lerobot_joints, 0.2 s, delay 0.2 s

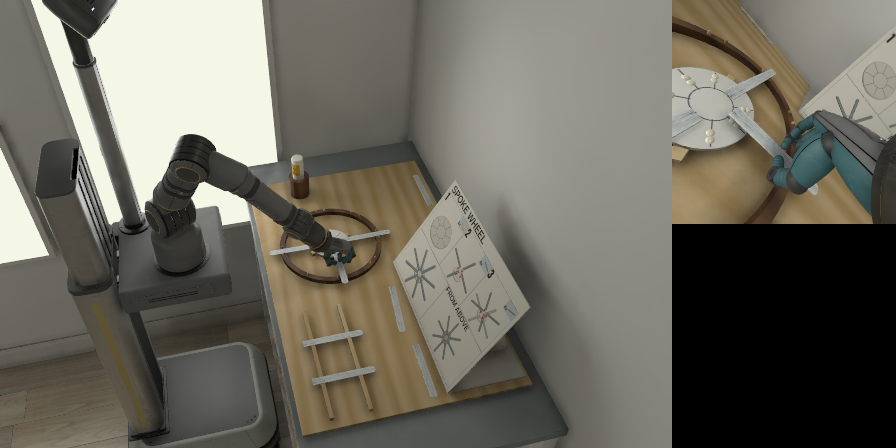R joints 60 24 40 125 21 2 -48, 467 -112 38, 0 0 -100, 100 0 0, 6, tips 15 26 91, 15 50 92, 5 37 53. Torso joints 521. Base. Camera 199 -1287 1330, 16 71 -69, 97 -23 -2
{"j1.pos": 59.6, "j2.pos": 24.2, "j3.pos": 39.8, "j4.pos": 125.1, "j5.pos": 21.0, "j6.pos": 2.3, "j7.pos": -47.6, "grip.pos": 7, "thumb_x.pos": 14.9, "thumb_y.pos": 25.6, "thumb_z.pos": 90.9, "index_x.pos": 15.1, "index_y.pos": 50.0, "index_z.pos": 91.9, "middle_x.pos": 5.4, "middle_y.pos": 37.4, "middle_z.pos": 53.4, "t1.pos": 520.8, "forward.pos": 0.0, "left.pos": 0.0, "turn_left.pos": 0.0}

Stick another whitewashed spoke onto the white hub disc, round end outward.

{"j1.pos": 60.4, "j2.pos": 27.7, "j3.pos": 40.2, "j4.pos": 124.9, "j5.pos": 19.5, "j6.pos": 0.2, "j7.pos": -49.1, "grip.pos": 0, "thumb_x.pos": 15.6, "thumb_y.pos": 32.3, "thumb_z.pos": 88.3, "index_x.pos": 16.2, "index_y.pos": 45.0, "index_z.pos": 88.6, "middle_x.pos": 5.5, "middle_y.pos": 37.5, "middle_z.pos": 53.3, "t1.pos": 520.8, "forward.pos": 0.0, "left.pos": 0.0, "turn_left.pos": 0.0}
